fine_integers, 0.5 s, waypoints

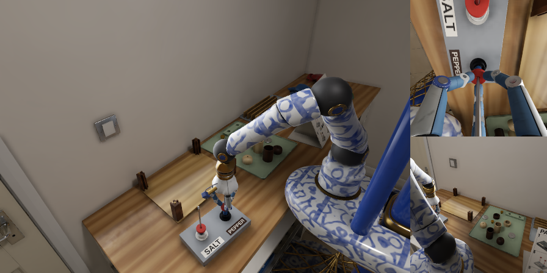R 334 347 104, 1 0 -100, 81 -59 0, 19, tips 0 -18 145, 16 9 146, -15 8 146. Base. Camera -47 794 812, 59 -58 -56, -72 -69 -6
33359,34689,10426,-28014,-14185,-121,1923,0,-1752,14546,1633,855,14593,-1462,847,14587,0,0,0

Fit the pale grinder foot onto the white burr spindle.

33316,34628,10476,-28022,-14183,-104,3970,0,-2773,14639,2486,1413,14684,-2392,1425,14630,7,1,1
